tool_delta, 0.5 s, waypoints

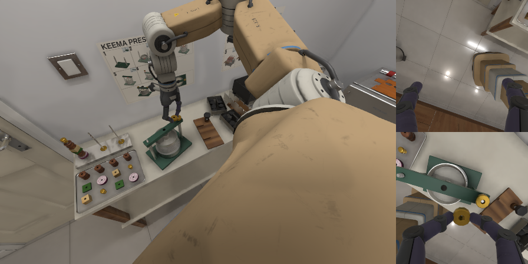R -100 430 419, 0 100 1, 46 -1 89, 22, tips 0 -20 145, 0 18 145. L -507 315 -239, 0 100 0, 56 0 83, 126, tips 0 75 146, 0 -74 147. Base. Head -56 52. Camera 660, 0 79 62, 100 0 0

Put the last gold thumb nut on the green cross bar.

R552391495501500453485t500520492i500472487 L500499500500500500500 B500500500
